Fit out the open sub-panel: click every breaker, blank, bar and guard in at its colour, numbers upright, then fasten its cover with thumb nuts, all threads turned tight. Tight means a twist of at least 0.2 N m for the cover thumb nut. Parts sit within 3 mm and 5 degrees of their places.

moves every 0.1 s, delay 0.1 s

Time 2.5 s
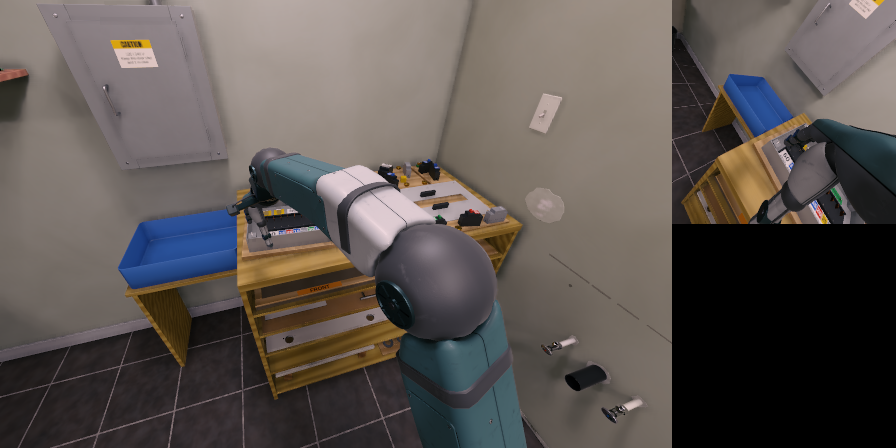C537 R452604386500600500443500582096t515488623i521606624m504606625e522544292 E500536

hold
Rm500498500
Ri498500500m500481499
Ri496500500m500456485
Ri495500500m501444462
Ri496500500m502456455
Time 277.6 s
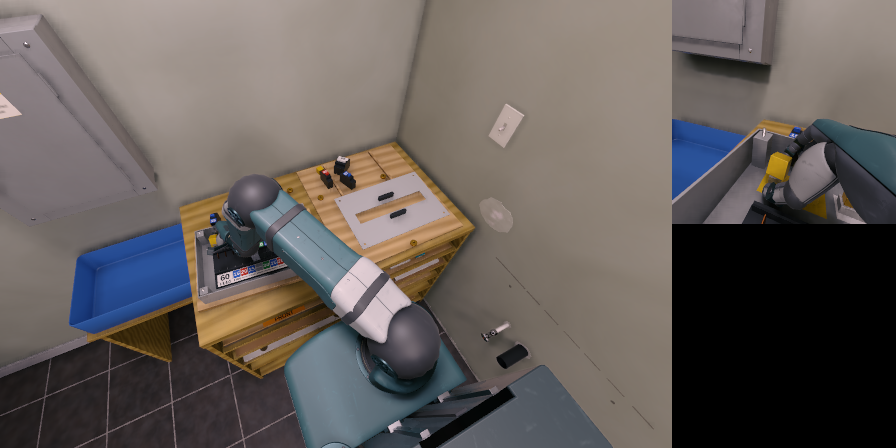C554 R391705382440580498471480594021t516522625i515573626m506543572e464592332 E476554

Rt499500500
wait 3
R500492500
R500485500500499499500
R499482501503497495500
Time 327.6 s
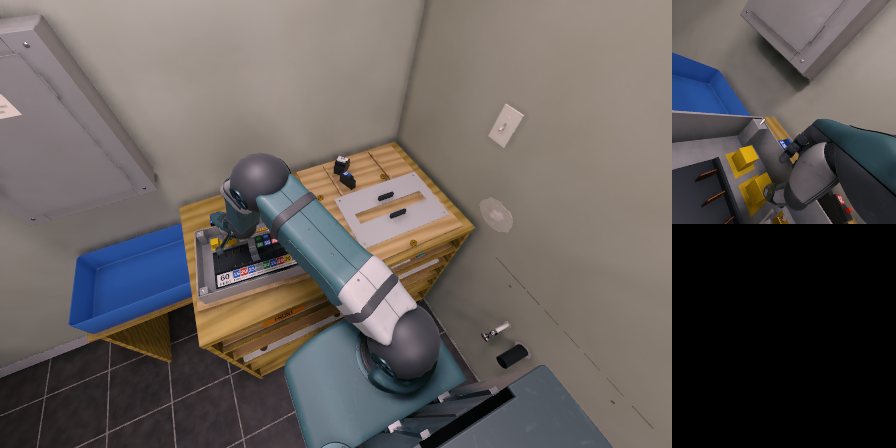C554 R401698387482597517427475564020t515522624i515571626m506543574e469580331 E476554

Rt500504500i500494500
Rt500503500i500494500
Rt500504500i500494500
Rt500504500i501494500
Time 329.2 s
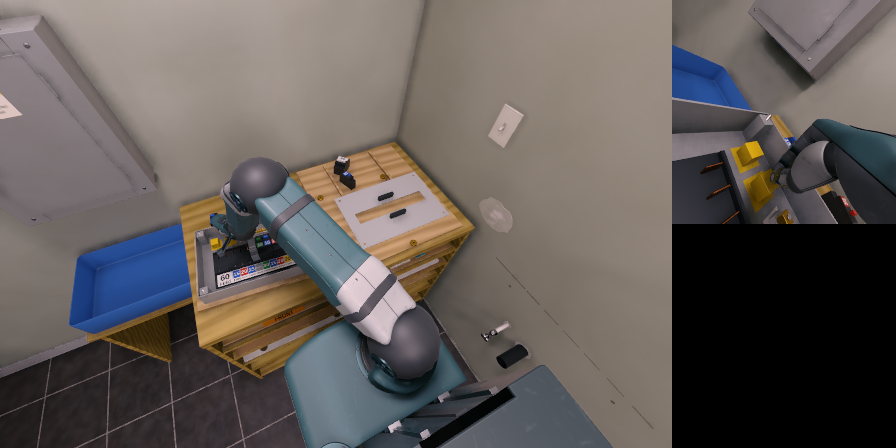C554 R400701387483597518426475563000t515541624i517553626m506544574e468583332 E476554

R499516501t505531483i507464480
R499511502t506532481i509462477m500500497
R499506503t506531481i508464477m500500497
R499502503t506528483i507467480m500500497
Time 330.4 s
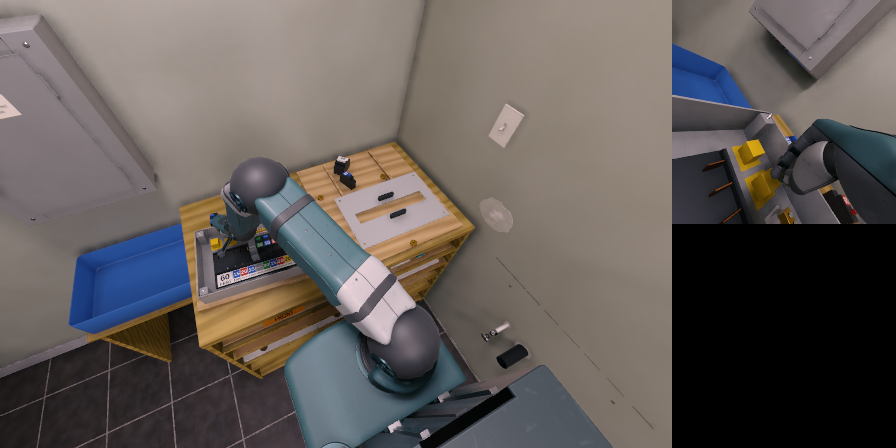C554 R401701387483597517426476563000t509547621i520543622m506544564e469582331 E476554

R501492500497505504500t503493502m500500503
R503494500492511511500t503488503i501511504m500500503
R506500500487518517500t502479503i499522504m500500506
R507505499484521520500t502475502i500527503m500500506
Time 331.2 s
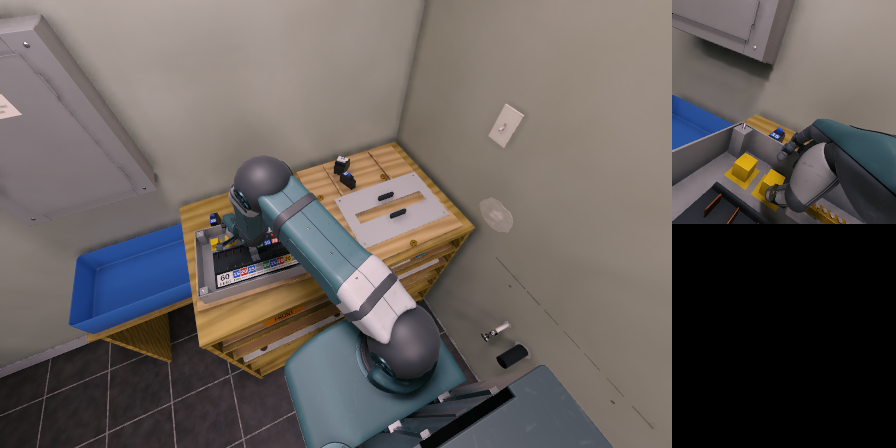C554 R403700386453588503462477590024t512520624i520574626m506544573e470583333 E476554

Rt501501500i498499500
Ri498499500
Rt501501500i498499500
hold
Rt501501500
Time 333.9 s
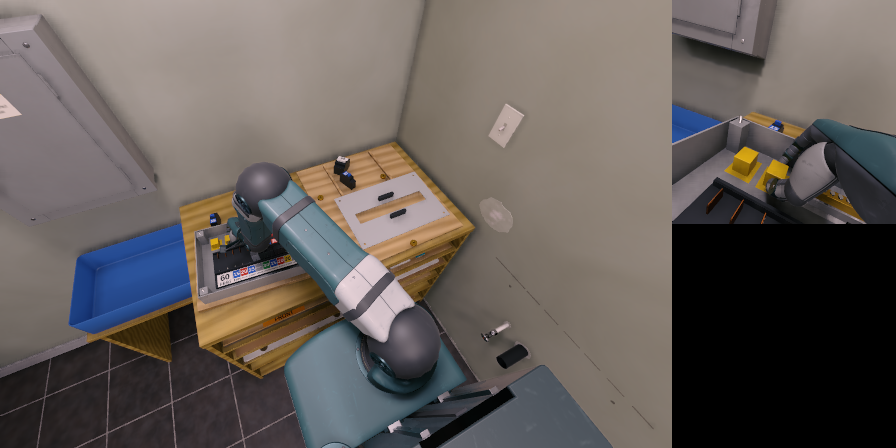C554 R403705386449586502468479592011t515528624i515565626m506544571e469588334 E476554

Rm500500497
hold
R501498500m500500497
R501497500
hold
Rm500500497
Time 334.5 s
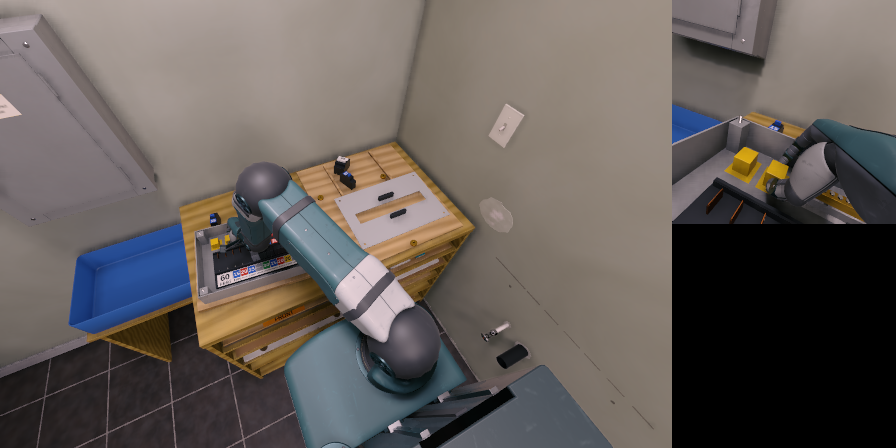C554 R403705386449586502468479592011t515528624i515565626m507544567e469587334 E476554

hold
hold
Rt500505499i501493498m500501500
Rt501500500i500499500m500500502
Rt500498500i500502500
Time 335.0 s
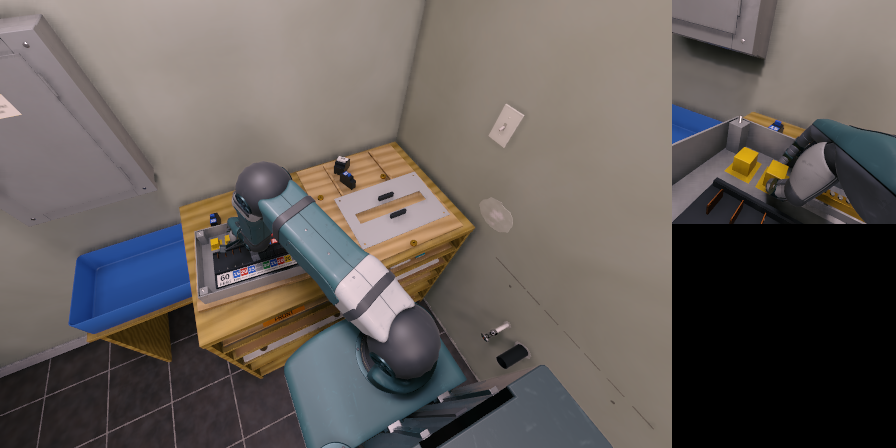C554 R403705386449586502468479592012t515528624i515565626m507545563e469587334 E476554

Rt500496500i500504500
Rt500493500i500507500m500500502
Rt500495500i500506499m500501504
Ri500503499m500500506
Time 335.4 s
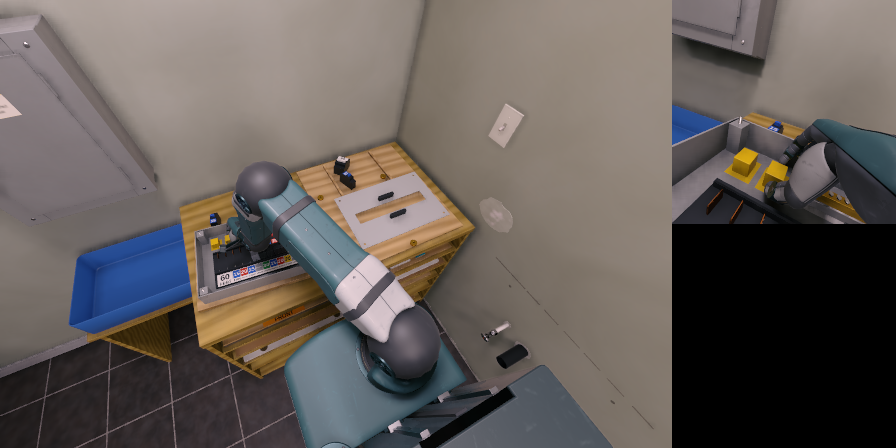C554 R403705386449586502468479592019t515523624i515571626m507544566e469587334 E476554

Rm500500506
Ri500499500m499499505
hold
hold
R500494500m500500501
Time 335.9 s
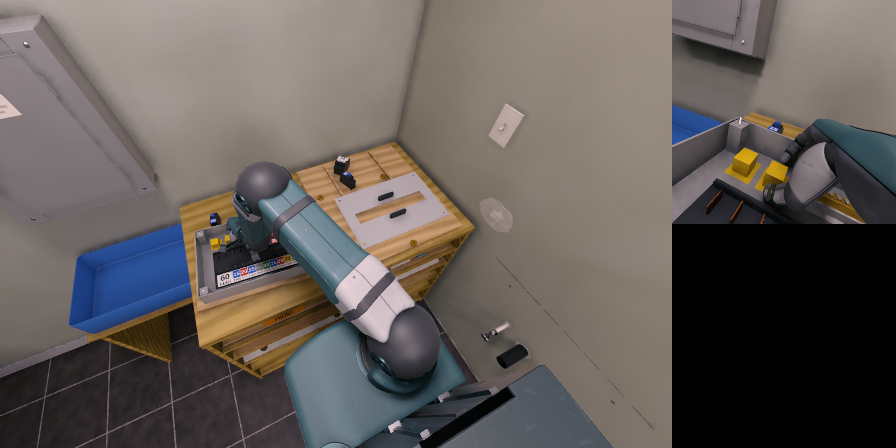C554 R403705386449586502468479592022t515521624i515572625m506544573e469587334 E476554

R500486500t500494500i500507500
R496474505499501500500t500490500i500510500
R491467512497502499500
R480473527493503497500
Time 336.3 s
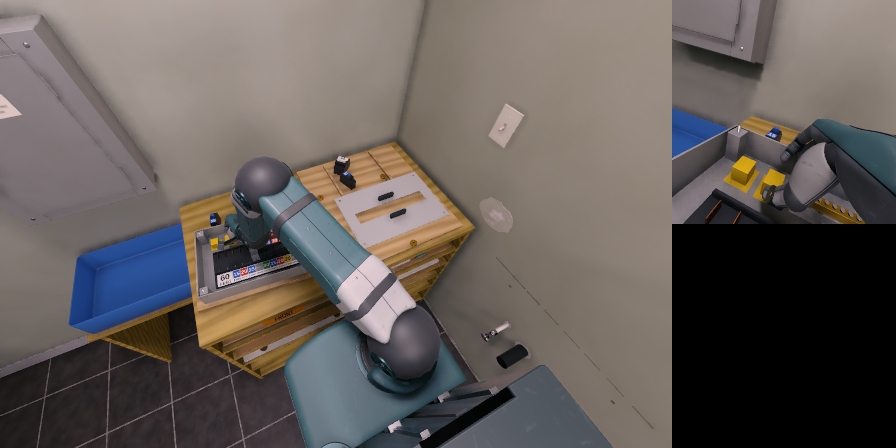C554 R402699387449586502468479592028t515517624i515577625m506543574e470583333 E476554

R471486540490505495500i500504500
R469498544489505495500i500501500
R473505539490505496500
R482509527494504498500
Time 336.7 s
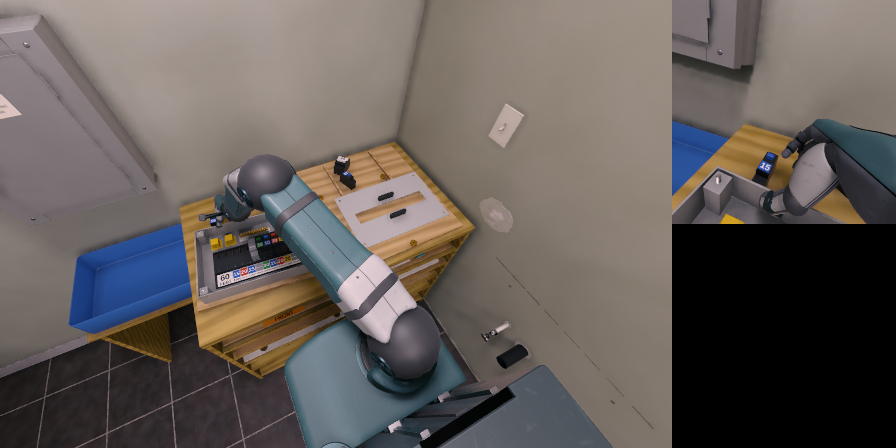C554 R392692400454588493473493596036t515512624i515582625m506544574e470585335 E476554

R491510516497502499500
R497507508
hold
hold
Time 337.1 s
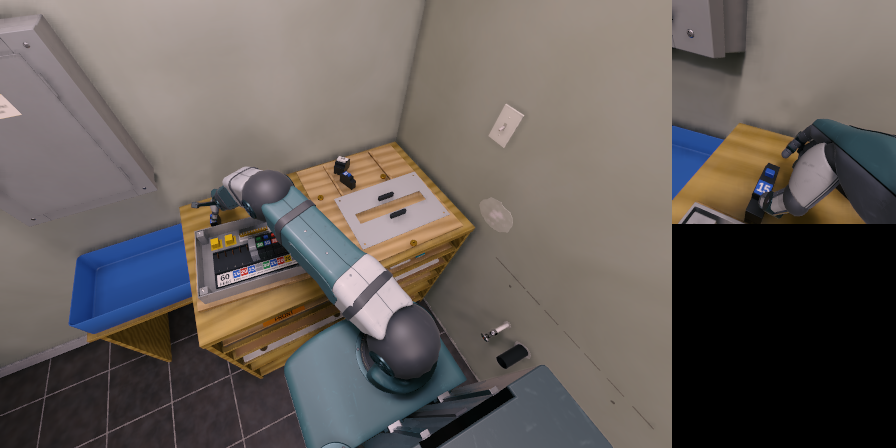C554 R387695408456589489476500597037t515511624i515582625m506544574e469595338 E476554

R501500500500500500500
hold
R500500500
R498501499501497497500
R495503498502493494500
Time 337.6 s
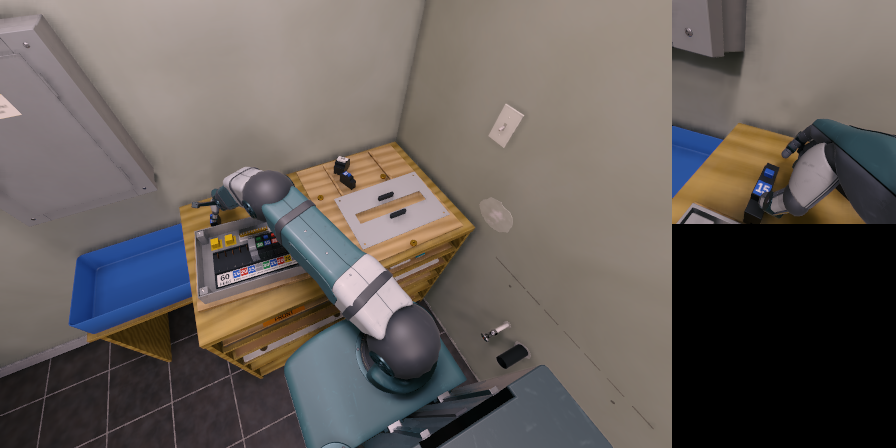C554 R387695408456589489476500597037t515511624i515582625m506544574e469596338 E476554

R492508496503488490500
R491512495504486488500
R494513497503490492500
R498512499t500505500i500495500
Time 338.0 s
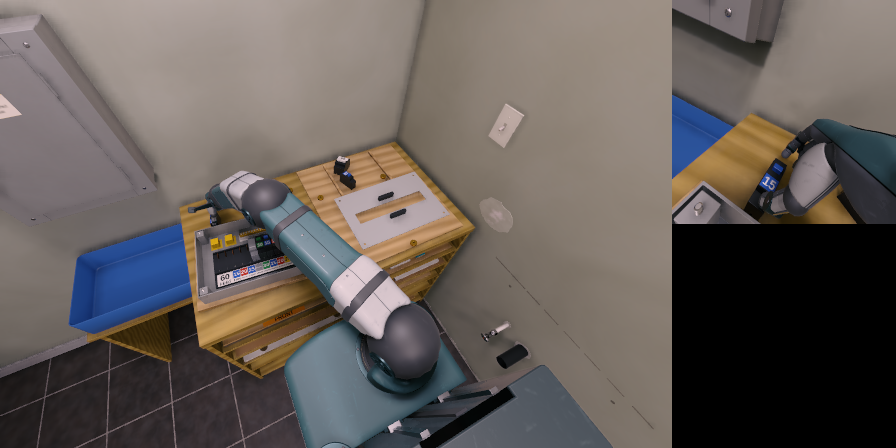C554 R384699407470594488462500592037t515511624i515582625m506544574e467601337 E476554

R500507499
R500502500500500500500t500505500i500495500
Rt500504500i500495500
Rt500504500i500495500
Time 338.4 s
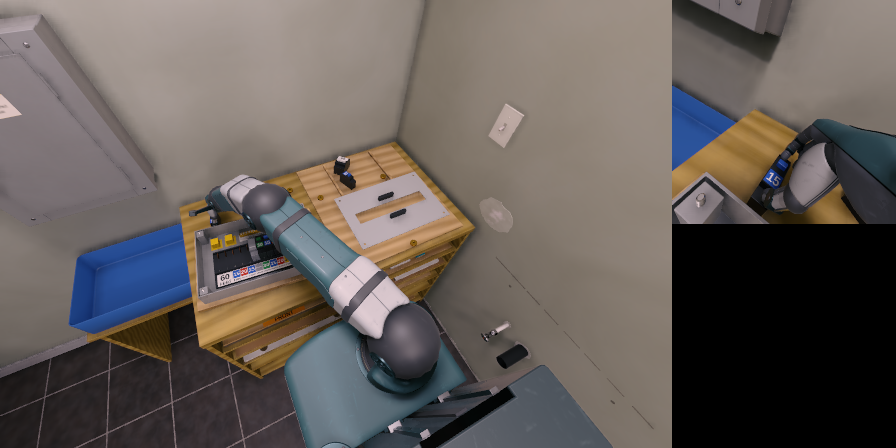C554 R384702406473595488459500591030t515516624i515577625m506544574e466604337 E476554

Rt500499500i500495500
Rt500501500i500498500
Rt501506499i501494499m500500498
Rt501511499i501491499m500500497
Rt501511499m500500497
Rt501512499i501490499m500500497
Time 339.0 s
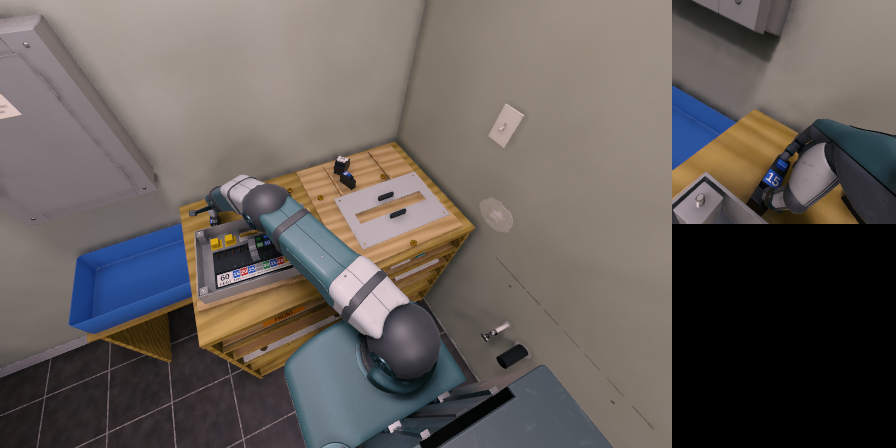C554 R384702407473595488459500591027t515517624i515574625m506544572e466604337 E476554

Ri501489498m500500497
Rm500500497
Rt500511498m500500497
hold
R500501499m500500497
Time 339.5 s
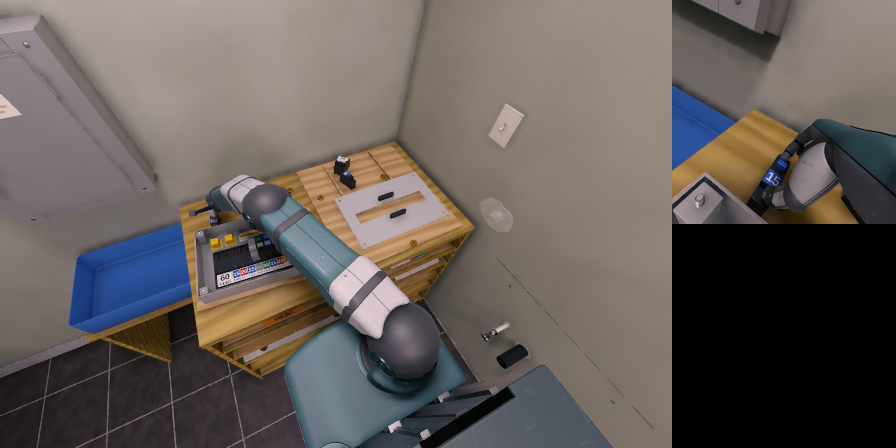C554 R384702407473595488459500591026t515518624i515574625m506544568e466604337 E476554

R500504500
R500507500500499499500m500500497
R500508500501496497500
R499506500502494495500t501508499i501492499m500501499
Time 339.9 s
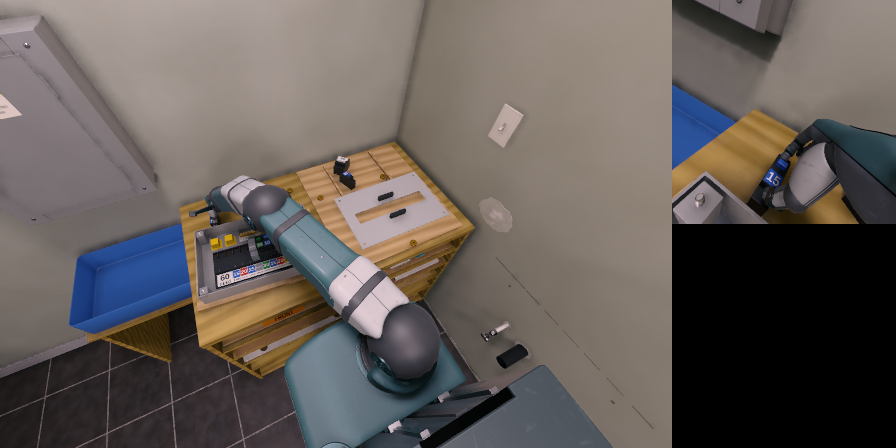C554 R383703407473596488458500591026t515517624i515574625m506544564e466605338 E476554

R500503499t499503500i500498500m500500501
R500501499t499499500i500501500
R500501499t498497500i500503500
R500501500500501501500i500503500
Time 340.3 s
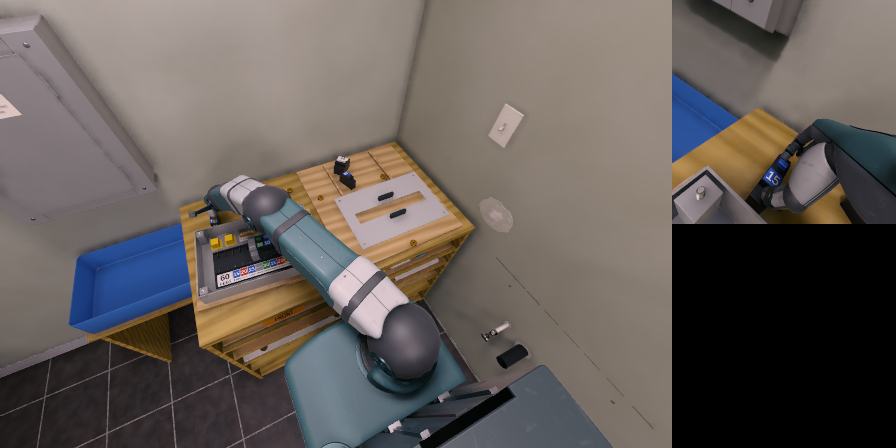C554 R384702407477597488454500589028t516516624i515575625m506544565e466605337 E476554

R501500500497508506500t499498500
R503499500495514511500t500506500i500495500m500500509
R503500500496511509500t500506500i500495500
Ri500495500m500500508
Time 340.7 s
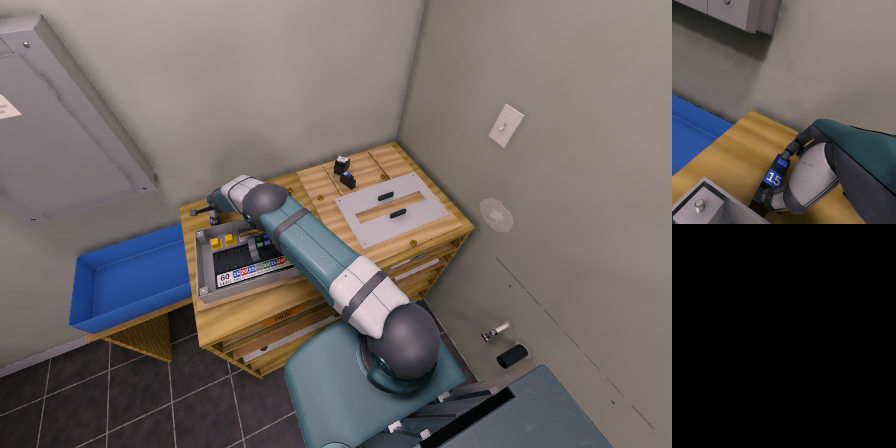C554 R384702406466593487465500594028t515517624i515576625m506543569e466604337 E476554

Rt500502500i501498500
Rt500506499i501493499m500500499
Rt500510498i501490498m500500497
R500499500i501489498
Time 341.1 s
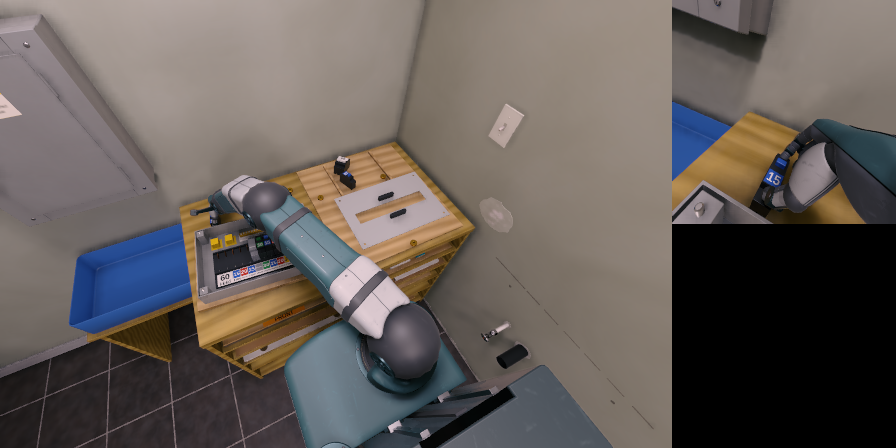C554 R384702406465593487467500594027t515517624i515575626m506543574e467603338 E476554

R500493500t501511498i501489498m500500497
R500486500t501511499m500500497
R500481500m500500497
R500482500m500500497
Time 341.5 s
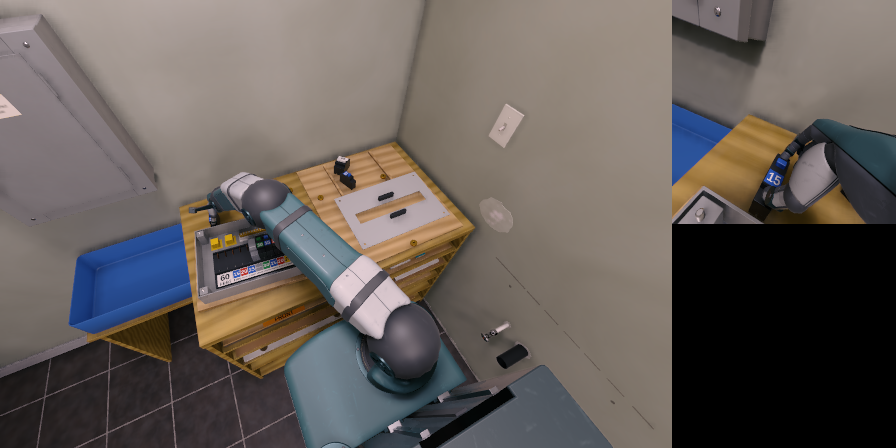C554 R384699406465593487467500594026t515518624i515574625m506543569e467601337 E476554

R500488500
R500495500m500500497
hold
Rm500500497
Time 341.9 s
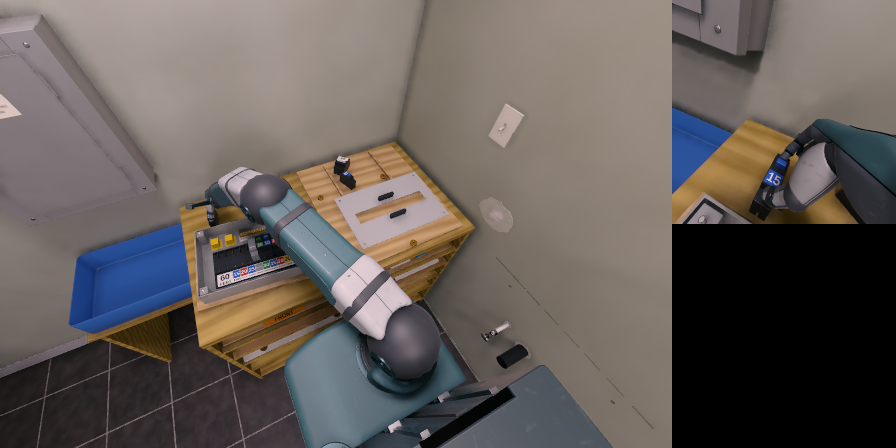C554 R384695407465593487467500594026t515518624i515574625m506543567e467597337 E476554

R501499500
R501491499
R502480498m500501499
R509464491
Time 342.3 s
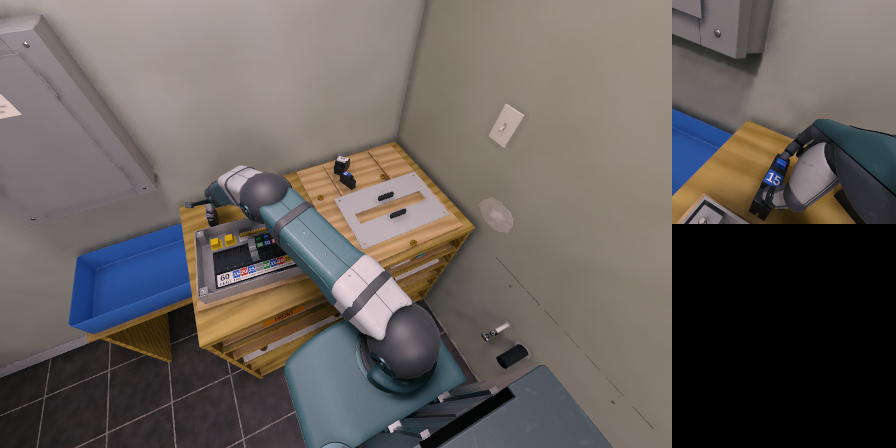C554 R384692406465593487467500594026t515518624i515574625m506543564e468596336 E476554

R518455483
R532465469
R544485457500499499500
R549503451
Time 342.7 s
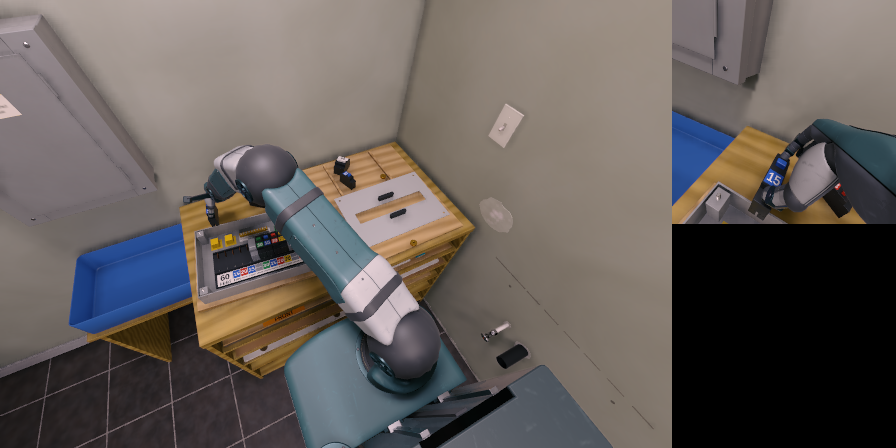C554 R394678397465593488467500594026t515518624i515574625m506544563e473577332 E476554

R550513450500499499500
R548518452500499499500
R543519457500499499500
R531518469500499499500
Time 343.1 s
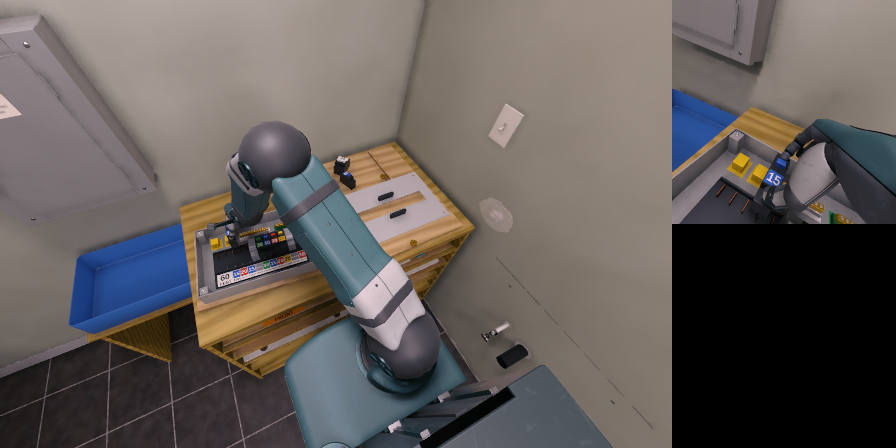C554 R415683377465593488465499594026t515518624i515574625m506544563e479562326 E476554

R519516481
R509510491
hold
hold
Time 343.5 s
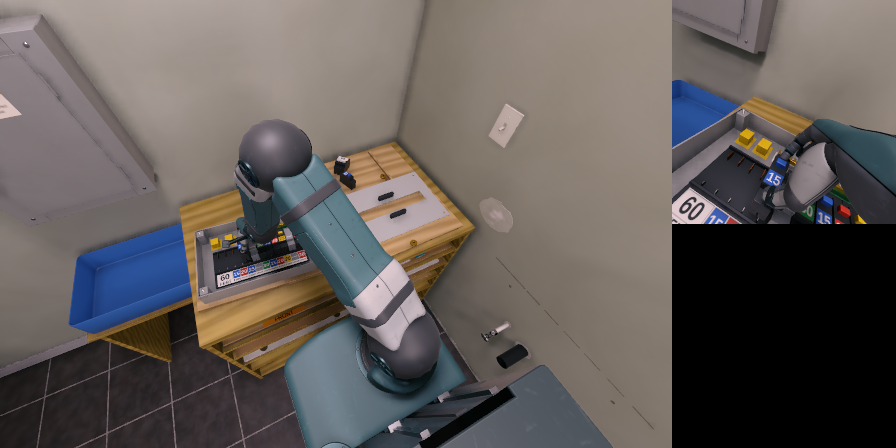C554 R422689370466593488465499594026t515518624i515574625m506544563e480561325 E476554

hold
R501504500499500499500
R503509501
R503511501
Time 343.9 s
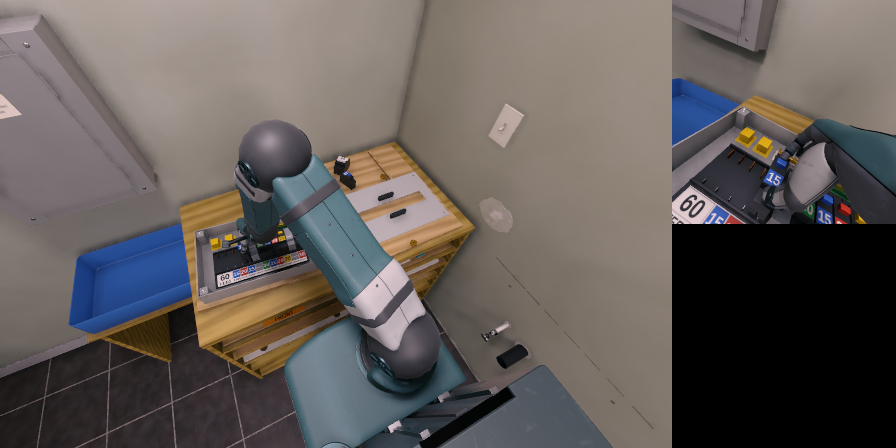C554 R422689370467593488465500594026t515518624i515574625m506544563e480562325 E476554

R502511501
R501507500
hold
hold
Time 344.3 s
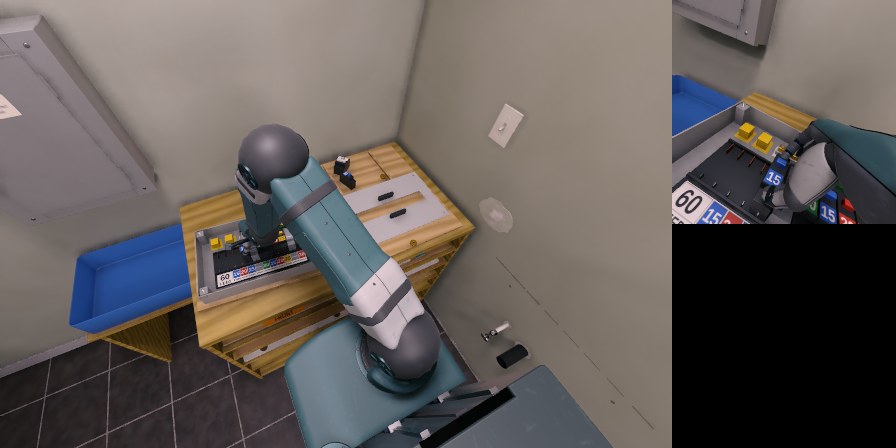C554 R423693371467594488465500594026t516518624i515574625m506544563e478564327 E476554

R501507500
R502512501499501500500
R502515501
R502516500
R501515500
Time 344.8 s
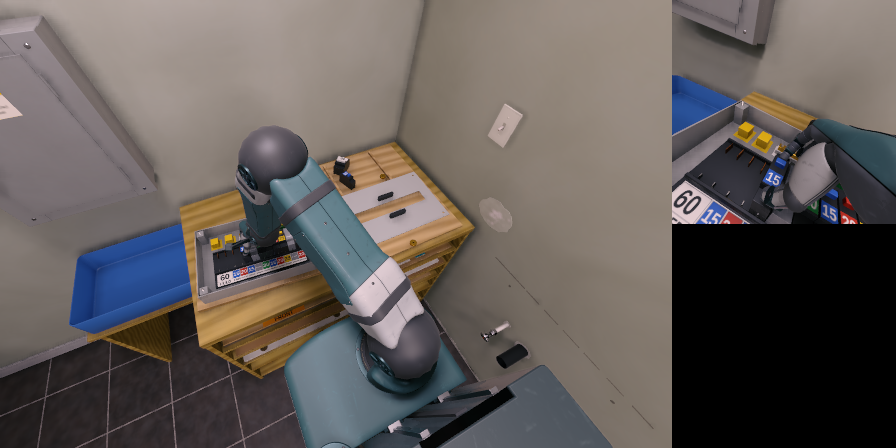C554 R422694371466593488466500594026t516518624i516574625m506544563e477566328 E476554

R501512500
R501508500
R501503500
R501502500
